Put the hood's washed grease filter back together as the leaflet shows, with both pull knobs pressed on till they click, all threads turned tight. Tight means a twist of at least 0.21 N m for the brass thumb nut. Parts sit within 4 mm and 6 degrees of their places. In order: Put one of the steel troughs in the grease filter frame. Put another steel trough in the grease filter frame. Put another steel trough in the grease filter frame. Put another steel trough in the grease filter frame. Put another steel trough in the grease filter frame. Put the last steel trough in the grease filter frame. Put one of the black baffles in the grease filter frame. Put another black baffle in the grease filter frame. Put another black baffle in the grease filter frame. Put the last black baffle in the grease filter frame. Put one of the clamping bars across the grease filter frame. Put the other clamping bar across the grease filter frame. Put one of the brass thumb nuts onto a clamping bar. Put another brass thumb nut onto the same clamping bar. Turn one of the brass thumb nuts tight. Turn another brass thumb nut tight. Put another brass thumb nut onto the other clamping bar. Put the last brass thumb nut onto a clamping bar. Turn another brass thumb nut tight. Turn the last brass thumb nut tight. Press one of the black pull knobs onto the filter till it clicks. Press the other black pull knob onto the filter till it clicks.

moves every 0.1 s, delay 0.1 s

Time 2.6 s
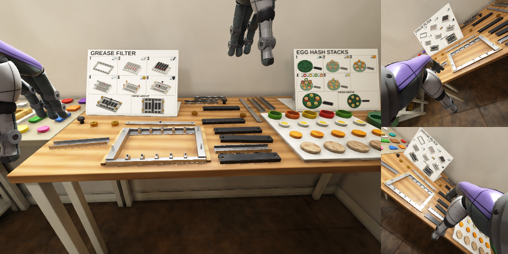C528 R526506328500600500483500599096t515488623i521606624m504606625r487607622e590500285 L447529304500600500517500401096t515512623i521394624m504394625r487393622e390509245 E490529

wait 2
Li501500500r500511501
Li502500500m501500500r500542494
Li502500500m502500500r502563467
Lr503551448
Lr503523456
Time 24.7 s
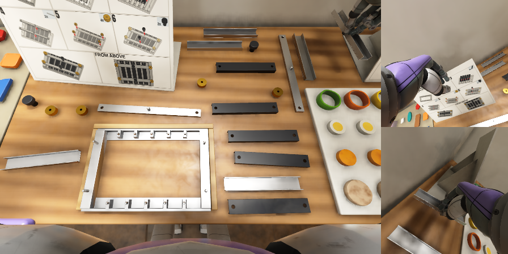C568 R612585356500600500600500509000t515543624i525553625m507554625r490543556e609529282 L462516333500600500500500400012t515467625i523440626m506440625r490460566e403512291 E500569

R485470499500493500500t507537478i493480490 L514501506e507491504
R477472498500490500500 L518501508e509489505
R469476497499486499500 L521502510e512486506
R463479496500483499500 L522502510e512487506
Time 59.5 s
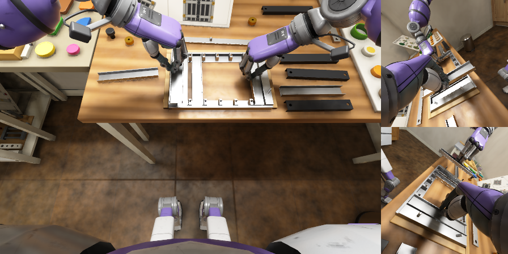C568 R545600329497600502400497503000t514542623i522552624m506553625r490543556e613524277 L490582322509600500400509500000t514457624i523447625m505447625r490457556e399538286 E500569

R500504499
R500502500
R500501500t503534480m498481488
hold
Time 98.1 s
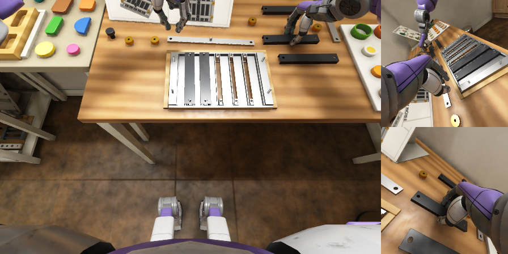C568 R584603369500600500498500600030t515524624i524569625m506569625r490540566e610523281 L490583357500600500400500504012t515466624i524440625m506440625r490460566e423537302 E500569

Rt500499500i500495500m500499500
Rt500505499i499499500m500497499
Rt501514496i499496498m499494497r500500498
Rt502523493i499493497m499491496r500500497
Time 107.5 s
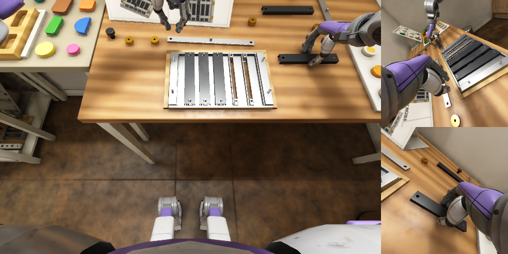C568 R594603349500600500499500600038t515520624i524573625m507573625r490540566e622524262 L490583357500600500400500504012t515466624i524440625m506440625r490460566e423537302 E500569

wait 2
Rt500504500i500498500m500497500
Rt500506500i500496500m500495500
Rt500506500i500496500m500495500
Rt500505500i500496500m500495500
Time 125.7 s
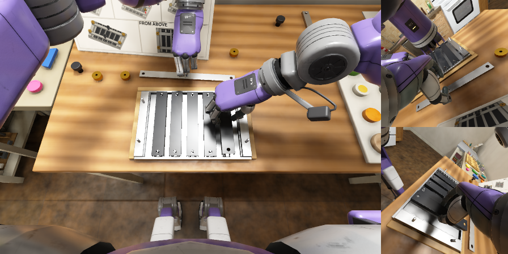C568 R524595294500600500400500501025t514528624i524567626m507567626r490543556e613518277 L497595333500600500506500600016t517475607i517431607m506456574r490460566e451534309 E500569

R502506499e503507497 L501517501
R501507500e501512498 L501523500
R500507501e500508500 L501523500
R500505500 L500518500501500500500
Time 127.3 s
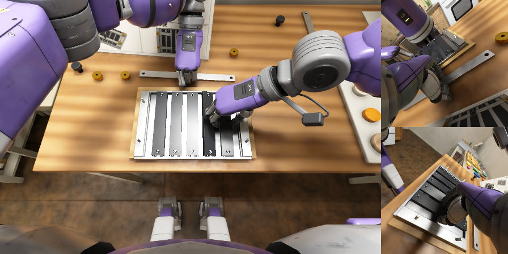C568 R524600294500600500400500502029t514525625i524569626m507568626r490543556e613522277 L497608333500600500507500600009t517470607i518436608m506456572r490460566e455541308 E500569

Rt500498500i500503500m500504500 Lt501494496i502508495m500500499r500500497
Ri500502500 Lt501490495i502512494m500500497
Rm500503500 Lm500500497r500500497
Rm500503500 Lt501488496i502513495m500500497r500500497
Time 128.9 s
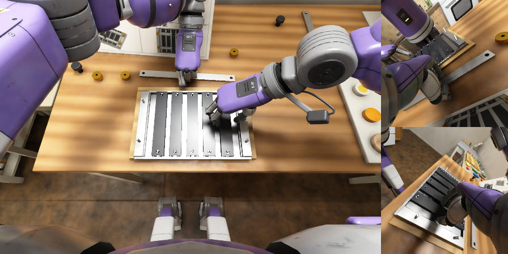C568 R525597294500600500400500502035t514523625i524571626m507574627r490543556e614521275 L497608333500600500507500600009t517470606i518437608m506455563r490458556e455541307 E500569

R500490500t501500500i500499500m499497499r500497507 L500495500
R500487500r500498506 L500491500
R500485500r500499504 L500488500e498490503
R500487500 L500484500
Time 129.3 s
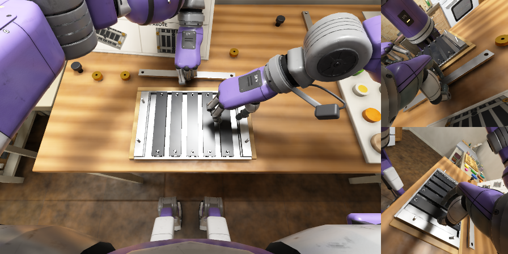C568 R525592294500600500400500502033t515523625i524571626m506571626r490540564e615520274 L497605333500600500506500600009t518470607i518438608m506455563r490458556e454540308 E500569

R500489500 L500482500
R500492499r500500501 L500479500
R500496500 L500479500
R500498500 L500480500
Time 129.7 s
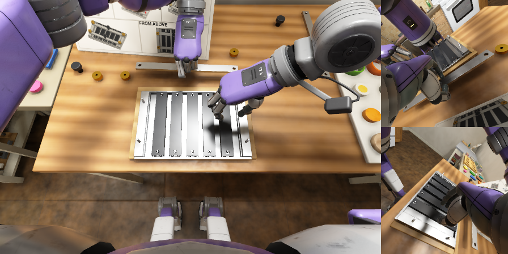C568 R525588293500600500400500501033t515523625i524570626m506571626r490540566e616518273 L497597333500600501506499600009t518470607i518438608m506455563r490458556e452535309 E500569

L500485500
L500490500
L500494500
L500497500
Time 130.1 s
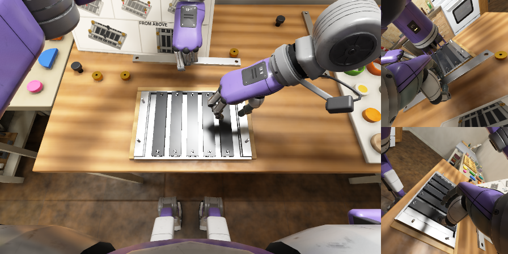C568 R525588293500600500400500502033t515523625i524570626m506571626r490540566e616518273 L497591333500600500506500600009t518470607i518438608m506455563r490458556e451532309 E500569

hold
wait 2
Rt500496500i499505501m500496498
Rt500485502i497517502m499483486
Rt500474501i495526501m499473467
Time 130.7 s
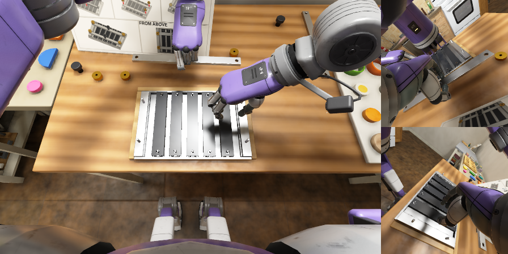C568 R525588293500600500400500502035t515521625i523574626m506568624r490540566e616518273 L497591333500600500506500600009t518470607i518438608m506455563r490458556e451532309 E500569

Rt500471498i493527497m500478458
Rt500479497i494518496m501490469
Rm501500483
Rm501500493
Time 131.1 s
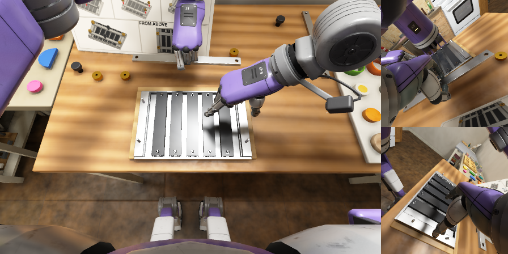C568 R525588293500600500400500502068t515490624i516602625m506543580r490540566e616518273 L497591333500600500506500600009t518470607i518438608m506455563r490458556e451532309 E500569

Rm500500496
Rt500502501i500497501 L500499500
R500498501500501500500t500508501i500491501 L500496500
R501495501t500511501i500489501 L500492500
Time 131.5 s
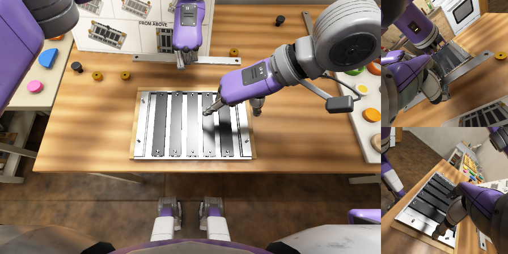C568 R525588293500600500400500502070t515489623i515603624m506543575r490540566e616518273 L497590333500600500506500600009t518470607i518438608m506455563r490458556e451532309 E500569

R503494503500504500500t501513501i500488499 L500486500500499500500
R506495506500507500500i500487490 L500480499500498500500e496488501
R510497509500511500500t500505499i500486484 L500476498500495500500e494485502
R513499511500515500500t500501497i501489485 L500475498500493500500
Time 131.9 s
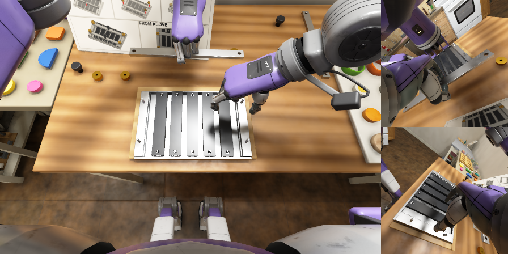C568 R527585296500600500400500510045t516504626i515584620m506543575r490540566e617517271 L497583333500600501504499600009t518470607i518438608m506455563r490458556e450528309 E500569

R515500514500518500500t500505493i501491492 L500477498499491500500
R517500516500520500500t500510485i501490497 L501479497499488500500
R518500516500520500500t500511484i501494499e508499484 L501482496500485500500
R518500516500520500500t500510488i500496500 L502485495500483500500
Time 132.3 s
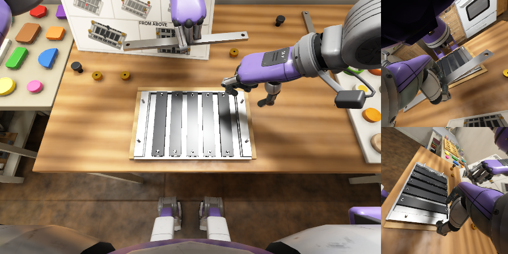C568 R534585302500600500407500537030t516512615i517571608m506543575r490540566e621518263 L498574331500600500488500599009t518470607i518438608m506455563r490458556e445524309 E500569

R518500517500521500500t501510495 L501489495499481500500
R519500517500521499500t501506499 L501491495500479500500e479494496
R519500517501521499500t500501499i501496498m500500499r500500499 L502493494500477500500e477494495
R518500517501521500500t500498500i500499500r500501500 L502495493500476500500e476498494
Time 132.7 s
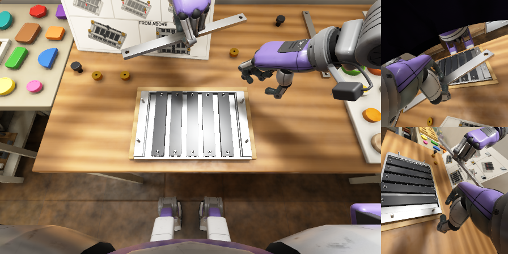C568 R542585309500600500423500564019t517522607i517569608m506543575r490540566e623519258 L498569329499600501459499591009t518470607i518438608m506455563r490458556e437521308 E500569

R518500517500521500500t500503500 L502498493499475499500e474500492
R518499517500521500500t500504499i500497499r500500499 L502499493499475499500
R518500517500521500500t500501500i500501500r500499500 L502500493500475500500
R519500517500521499500t501501500 L502500493500475500500
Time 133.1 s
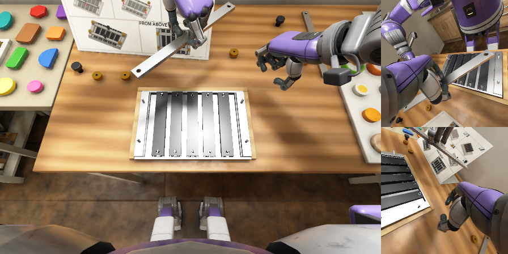C568 R550585317500600500448500585015t516524606i517566607m506543574r490540565e624520255 L499568326499600500428500569009t518470607i518438608m506455563r490458556e426521305 E500569

R519500517500521499500r500500501 L502499493500475499500
R518500517501521500500 L501500493500475499500e478493489
R518500517501521500500t500501500 L501500493499475500500
R518500516500521500500 L502499494499476500500
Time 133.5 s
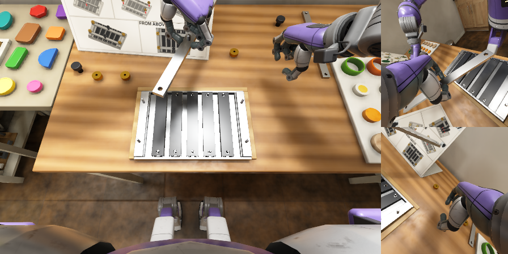C568 R558585324500600500478500597016t517525607i517568608m506543574r490540566e624520256 L500568323499600500407500537009t518470607i518438608m506455563r490458556e416519300 E500569

R518500517500521499500 L502499494500476499500i503513492r499499500
R518500517500521499500 L502500493500475499500
R518500517500521500500 L502500492500474500500e490483491
R517500516500520500500 L502499493500476500500e492481492
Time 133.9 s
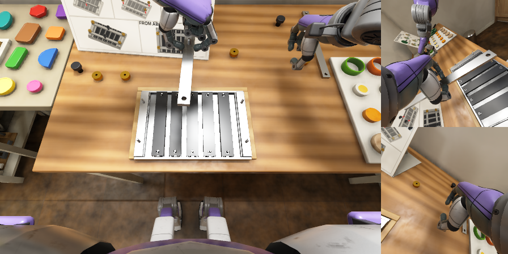C568 R567585332500600500510500600016t517525607i517568608m506543574r490540566e622520260 L501568320500600499400500500009t518470607i519438608m506455563r489457556e409516296 E500569

R518500517500521499500e493495516 L502499493500475500500
R519500517500522499500e492494516 L502500493499474500500
R519499517500521499500 L502500493499475500500
R518500517500520500500 L502499493500475500500
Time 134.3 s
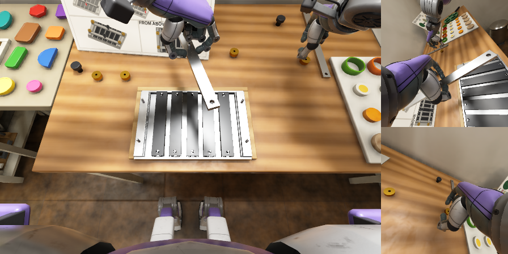C568 R575585339500600500541501591016t517525607i517568608m506543574r490540566e620519266 L502568317500600499407500463009t518470607i519438608m506455563r489457556e407508293 E500569

R518501517500521500500 L502501493500475500500
R517500517501521499500 L502499494500475500500
R518500517501521499500 L502500493500475500500
R518500517500521500500 L503502493500474499500
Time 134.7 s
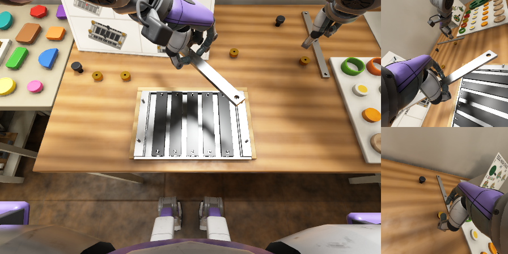C568 R582585346500600500565500576016t517525607i517568608m506543574r490540566e616519273 L503568314500600499424499435009t518470607i519438608m506455563r489457556e409506294 E500569

R518500517500520500500 L503504494500475499500
R518500517500521499500e486497518 L502506493500476500500e523500513
R518500517500521499500 L502509494500477500500e526499513
R518499517500521500500 L502512494500479500500
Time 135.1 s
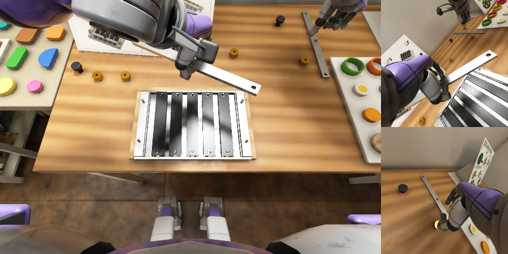C568 R591585354500600500588500548016t517525607i517568608m506543574r490540566e611518280 L504571311502600499457500410009t518470607i519438608m506455563r489457556e417507299 E500569

R519500517500521500500 L502515494500481500500
R518502516500520499500 L501518495500483500500
R516504515500518499500 L501520496500486500500
R514507513501516499500 L501521497500489500500
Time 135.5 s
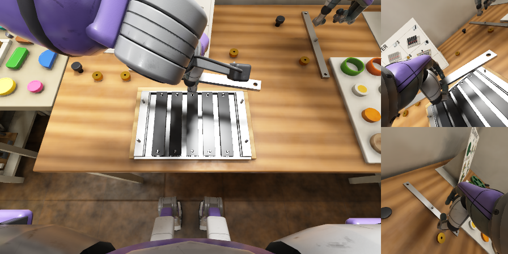C568 R599586362500600499598501519016t517525607i517568608m506543574r490540566e603520288 L504578309502600500484500401009t518470607i519438608m506455563r489457556e428511305 E500569

R511511510501513500500 L501523498500492501500t502489495e514515507
R508514508500510500500 L501525498500493501500e513515506
R506515505500506499500 L500524498500495500500e509516503
R503514504501503499500 L500521499e504514502
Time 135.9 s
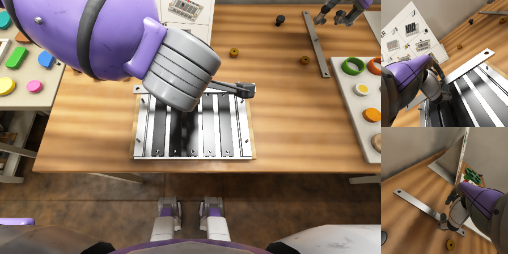C568 R603591366499600500600501500016t517525607i517568608m506543574r490540566e596524294 L505588308502600500497500400009t519470607i519438608m506455563r489457556e434518307 E500569

R501512501500502500500 L500516499
R501507500500501500500 L500509500
L500504500
R500501500
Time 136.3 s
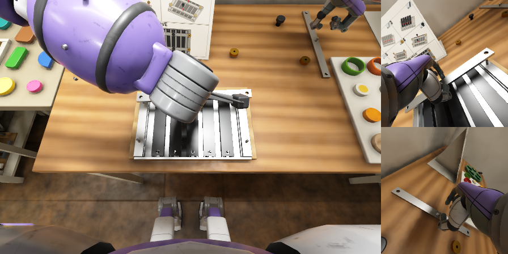C568 R604595366500600500600500498016t517525607i517568608m506543574r490540566e594526295 L505594308502600500497500400009t519470607i519438608m506455563r489457556e436522308 E500569

hold
hold
R500504500 L500499500499500501500
R501509500 L500499501
R501517500 L500500501499500502500
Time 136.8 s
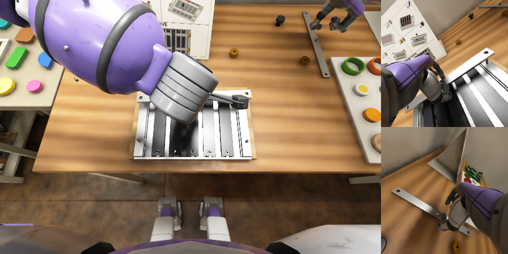C568 R604596366500600500600500498016t517525607i517569608m506543574r490540566e594527295 L505594307501600500497500400009t519470607i519438608m506455563r489457556e436523308 E500569

R500523500e494509503 L500500501498500504500
R500523500
R500518500 L501499501499501502500
R500512500
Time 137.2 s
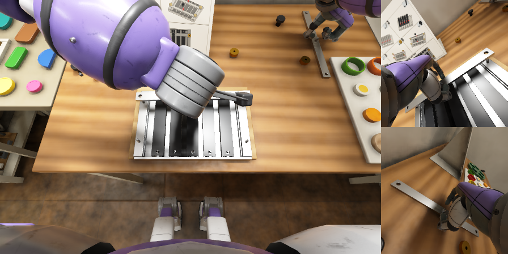C568 R604604366500600500600500498016t517525607i517569608m506543574r490540566e592531296 L505594308498600498497498400009t519470607i519438608m506455563r489457556e437522308 E500569

R500507500
R500504499
hold
hold
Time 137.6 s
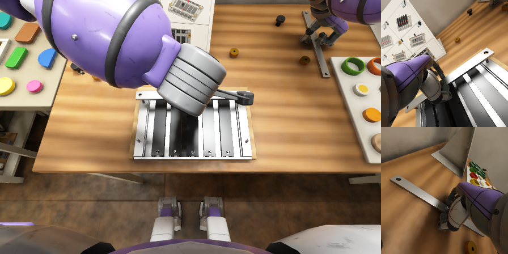C568 R604608366500600500600500498016t517525607i517568607m506543574r490540566e591533297 L505594308497600497497497400009t519470607i519438608m506455563r489457556e438522308 E500569

L499502500t500488494i501512494
R500501500 L499504500
L500506500
L500508500
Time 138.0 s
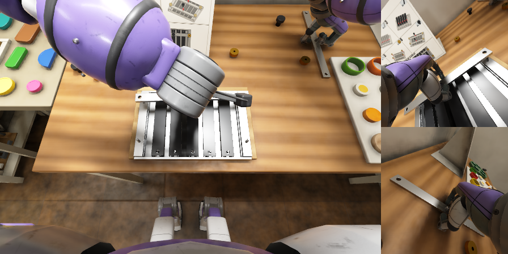C568 R604608366500600500600500498015t517525606i517568607m506543574r490540566e591533297 L504595308497600497497497400009t519470607i518438608m506455563r489457556e438522308 E500569

L500507500
L500505500
L500506500
Ri500500501 L500507500
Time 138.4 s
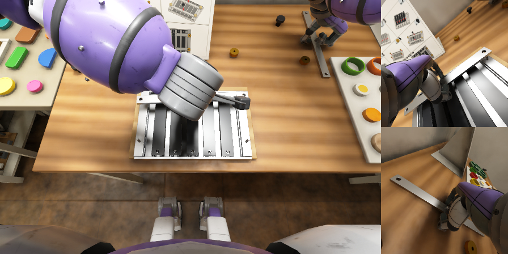C568 R604608366500600500600500498015t517525606i517568607m506543574r490540566e591533297 L505597308497600498497497400009t519470607i518438608m506455563r489457556e438524308 E500569

Ri499500501
hold
hold
Lt500490497i502512494
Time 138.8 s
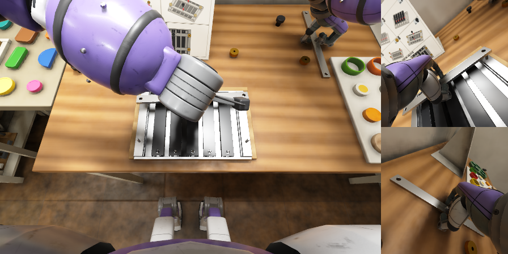C568 R604608366500600500600500498015t517526607i517568607m506543574r490540566e591533297 L505598308497600498497497400007t519469605i518438608m506455563r489457556e438525308 E500569

hold
Ri499501502 L499502501
L499500500
L500498500500501501500e502495500
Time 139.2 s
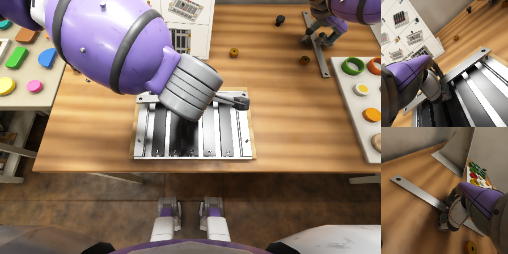C568 R604608366500600500600500498015t517526607i517568608m506543574r490540566e591533297 L504598308497600497496497400007t519469605i518438608m506455563r489457556e438524308 E500569

L500496500501502501500e502494500
L500496499503502500500e502496500
L500498499503502500500
Ri499502501 L501499500
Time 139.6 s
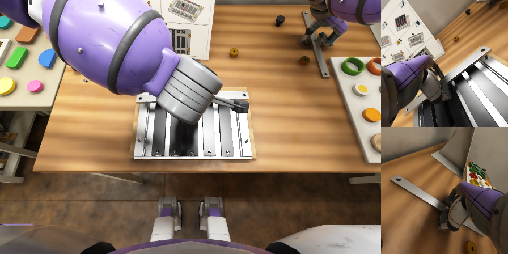C568 R604608366500600500600500498015t517526607i517568608m506543574r490540566e591533297 L504597308496600500494500400007t519469606i518438608m506455563r489457556e438523308 E500569

hold
hold
L500499500501500501500i503513492
L500498500
L500498500501501501500
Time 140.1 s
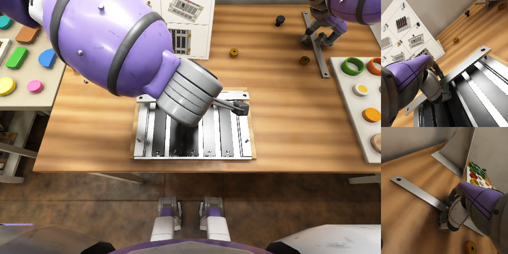C568 R604608366500600500600500498015t517526607i517568608m506543574r490540566e591533297 L504597308495600502493501400007t519469606i518438608m506455563r489457556e439523309 E500569

L501499501502501501500
L501499501502501501500
Ri500502501 L501500501502501501500
L500500500
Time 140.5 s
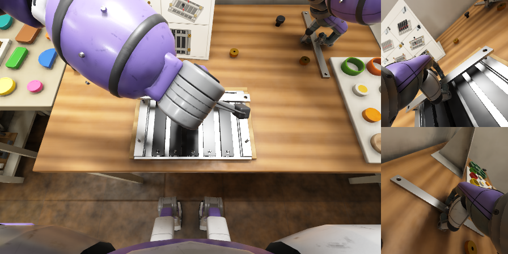C568 R604608366500600500600500498015t517526607i517568608m506543574r490540566e591533297 L505596308494600504492503400008t519469606i519438608m506455563r489457556e440523309 E500569

L500500500
Ri499502501
hold
hold
L500500500500499500500
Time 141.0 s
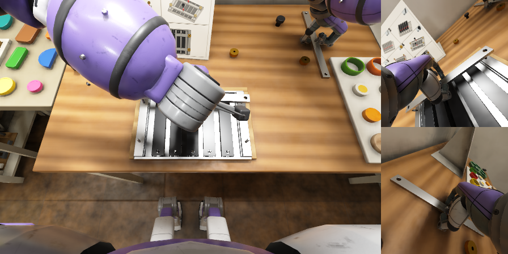C568 R604608366500600500600500498015t517526607i517569608m506543574r490540566e591533297 L505596308494600505491505400008t519469606i519438608m506455563r489457556e441523309 E500569

hold
L501500500500498500500
L501499501500497500500
L500499501500497500500
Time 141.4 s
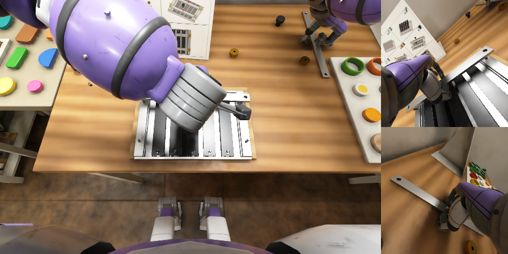C568 R604608366500600500600500498015t517526607i517569608m506543574r490540566e591533297 L505596308494600505494505400008t519469606i519438608m506455563r489457556e441523309 E500569

hold
hold
hold
L500502500
L500503500500500501500
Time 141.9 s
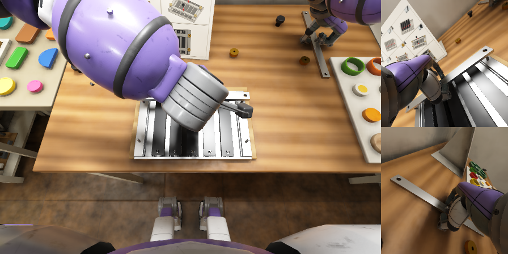C568 R604608366500600500600500498015t517526607i517569608m506543574r490540566e591533297 L505596308494600505496505400008t519469606i519438608m506455563r489457556e442523309 E500569

L501505500
L501506500t500491497
L500506500
L500504501
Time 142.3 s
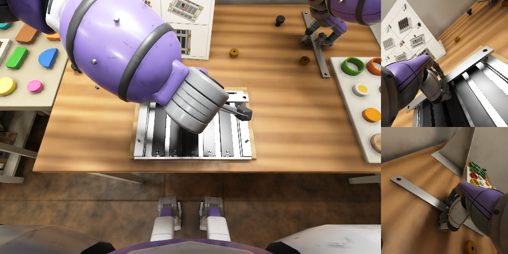C568 R604608366500600500600500498015t517526607i517569607m506543574r490540566e591533297 L505598308493600505496505400008t519469606i519438608m506455563r489457556e442525309 E500569

L500503501
L500502500
hold
hold
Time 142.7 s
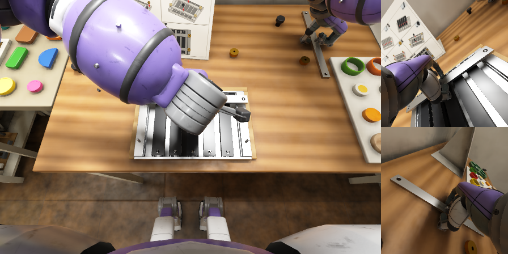C568 R604608366500600500600500498015t517526607i517569607m506543574r490540566e591533297 L504600308493600505496505400008t519469606i519438608m506455563r489457556e442526309 E500569

Ri499501501 L501502500
L501505500
L500506500e503501500
L500505500
L500503501
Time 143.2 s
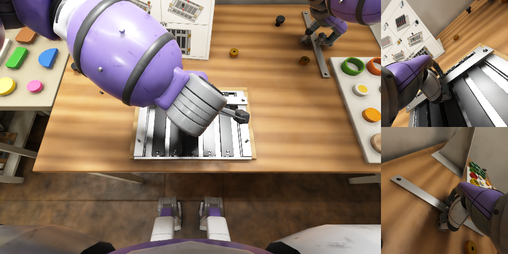C568 R604608366500600500600500498016t517525607i517569607m506543574r490540566e591533297 L505602308493600505496505400008t519469606i519438608m506455563r489457556e443527309 E500569

L500503500
hold
hold
Rt500503500i500498501 L500501500t500493497i501510494
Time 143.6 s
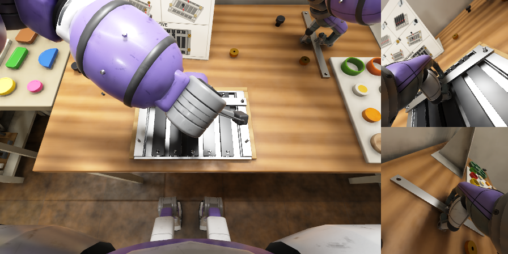C568 R604608366500600500600500498015t517525607i517568607m506543574r490540566e591533297 L505603308493600505496505400008t519469606i519438608m506455563r489457556e443527309 E500569

Rt500505500i500495501 Lt500497499i500504498
Lt500501500i500499500
Ri500495500 Lt500502500
Rt500497500i501495500 Lt500503500i500498500
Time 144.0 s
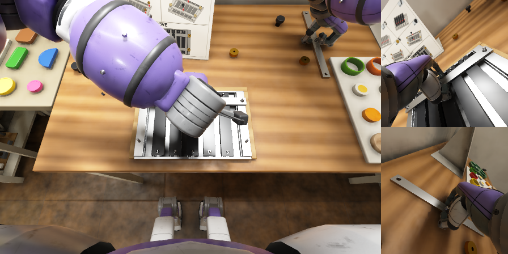C568 R604608366500600500600500498010t517529607i517565608m506543574r490540566e591533297 L505603308493600505496505400009t519470606i519436608m506455563r489457556e443527309 E500569

Rt500499499i500498499 Lt500503501i500498500
Rt501505497i501494497m500501498r500500497 Lt499506501i499494500m500500502r500501502
Rt501512495i501491495m500500497 Lt499506501i499494500m500501506r500501505
Ri502490496m500500497r500500497 Lt498506501i498494500m500502507r501503507
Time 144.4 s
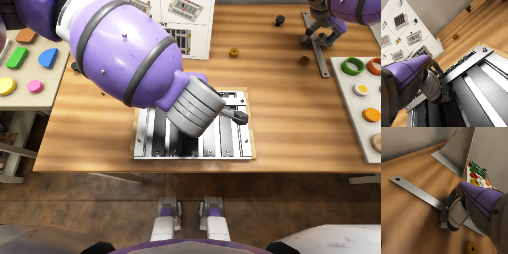C568 R604608366500600500600500498009t517529606i518563607m506544572r490540565e591533297 L505603308493600505496505400015t518474606i518432608m506455564r489457557e443527309 E500569

Rt501512495i502488495m500500497r500500497 Lt498505501i499498500m500501507r501502507
Rm500500497r500500497 Li499501500m500500505
R500500500m500500497r500500497 L500499500t499500500i500502499m500500504r500500503
R500499500m500500497r500500497 L500498500t501495499i501505498m500500501r500499500
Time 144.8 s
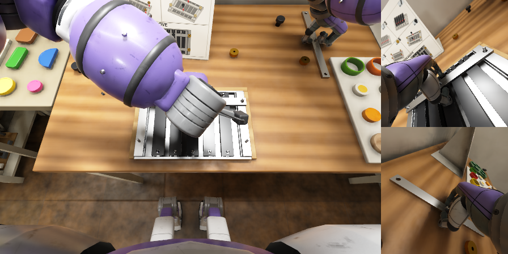C568 R604608366500600500600500498008t517530606i518563607m506543569r490540561e591533297 L505602308493600505496505400020t516478606i517430608m506457571r490460565e443527309 E500569

R500497500 L500495501t501491498i501507497m500500498r500500497
R500494500m500500497r500501497 L500492500t501490498i501507498m500500497r500500497
R500490500 L500489500t500502501i499497502m500500502r500501502
R500488500 L500486500
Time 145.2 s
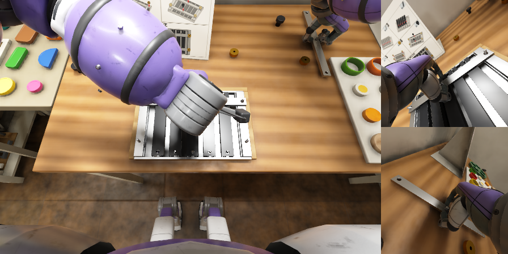C568 R604606366500600500600500498008t518530606i518563608m506543565r490541557e591532297 L505600308493600505496505400007t517469605i518437605m507457570r490460563e443526309 E500569

R500485500m500501498r500501499 L500482500r500500503
R500482500 L500480500e498485500
R500479500 L500482500e499485500
R500479500 L500485500
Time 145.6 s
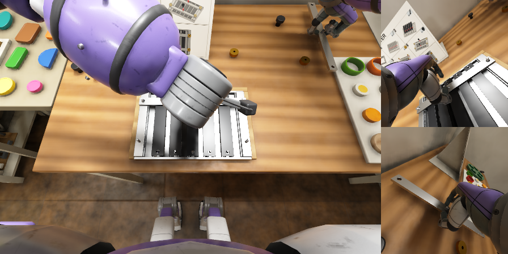C568 R604599366500600500600500498009t518530606i518563608m506544563r490542556e593529296 L505592308493600505496505400016t517475606i517431608m506457574r490460566e442521309 E500569

R500480500 L500489500
R500484500 L500494500
R500490500 L500497500
R500495500
